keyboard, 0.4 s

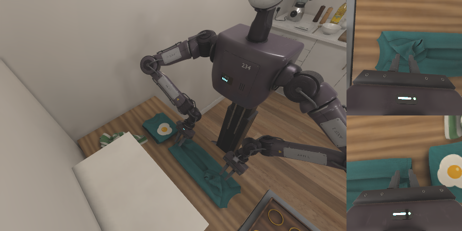R 7 869 545, -45 82 -36, -62 0 78, 24. L 239 851 331, -47 82 -33, -57 0 82, 24. Base. Camera 1725, -2 75 66, 100 3 0

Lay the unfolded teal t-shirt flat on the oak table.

L> a9 f1 s3 i1 q1 l2 z4
